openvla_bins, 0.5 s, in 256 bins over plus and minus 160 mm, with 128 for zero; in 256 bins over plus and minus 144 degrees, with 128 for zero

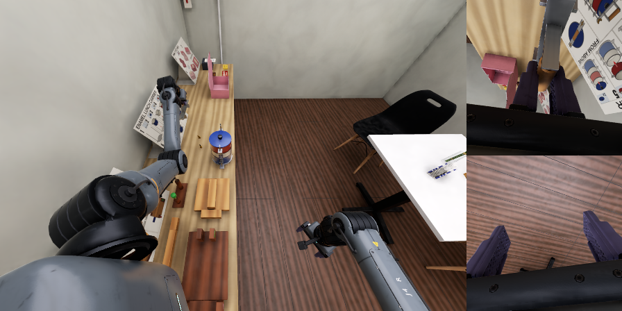R 315 357 648, 0 59 81, -50 -70 51, 94. L -297 -311 908, 0 2 100, -100 1 0, 19. Base. Head 60 54. Camera 823, 0 -59 -81

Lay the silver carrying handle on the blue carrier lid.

128 128 128 128 128 128 255 129 118 111 128 127 127 0 128 128 128 128 128
